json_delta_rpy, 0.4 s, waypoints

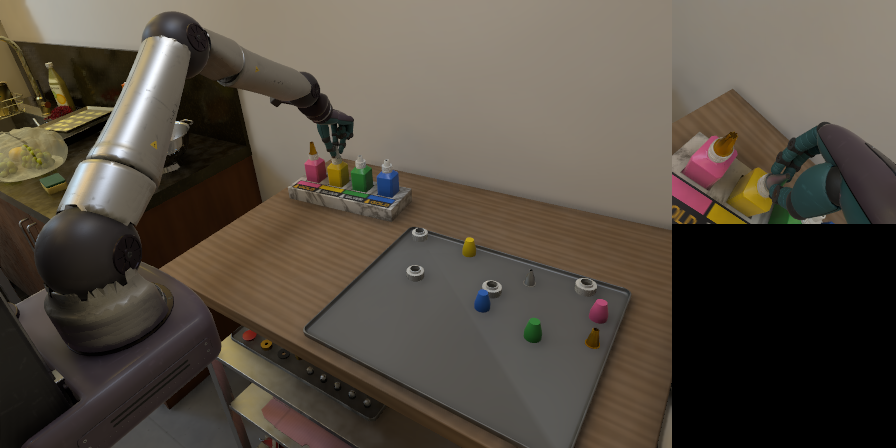R 768 203 135, 6 0 -100, 99 15 6, 8, tips 15 36 125, 24 59 125, 7 59 126, -10 43 56, -22 42 51. Base. Camera -98 -552 627, 63 57 -53, 62 -78 -11

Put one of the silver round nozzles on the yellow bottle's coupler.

{"arm": {"position": {"x": -0.1, "y": -1.0, "z": 3.5}, "grip": 0.13, "thumb": {"thumb_x": -0.1, "thumb_y": -3.4, "thumb_z": 0.1}, "index": {"index_x": 0.2, "index_y": 3.6, "index_z": -0.1}, "middle": {"middle_x": 0.1, "middle_y": 3.1, "middle_z": 0.1}, "ring": {"ring_x": -0.2, "ring_y": -0.6, "ring_z": -0.2}, "little": {"little_x": 0.3, "little_y": 0.0, "little_z": -0.1}}, "base": {"forward": -0.2, "left": -0.2, "turn_left": 0.0}}
